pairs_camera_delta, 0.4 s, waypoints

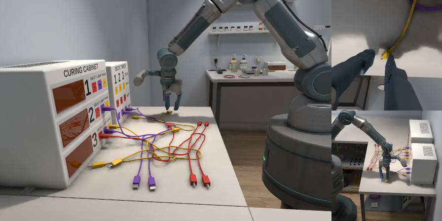R 16 -19 995, 4 77 64, -95 -17 27, 27. Base. Camera 314, -3 -95 -30

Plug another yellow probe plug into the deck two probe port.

position x=-16 y=+4 z=-4 rotation rx=+0.2 ry=+15.0 rz=+4.5 grip=-6 | base forward=+0 left=+0 turn_left=+0.0
